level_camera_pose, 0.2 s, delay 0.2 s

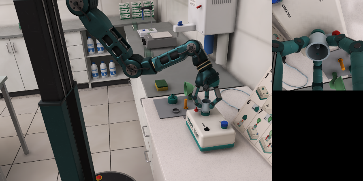R 256 546 893, 1 100 -1, -68 1 73, 34, tips 0 -25 151, 22 13 151, -21 12 152. Base. Camera 682, -3 46 89, 100 7 0
R564637473501600499432501573034t500500500i500500500m500500500 B500500500

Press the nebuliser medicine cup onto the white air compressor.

R564638473500600500432500573019t500529484i463480474m537480473
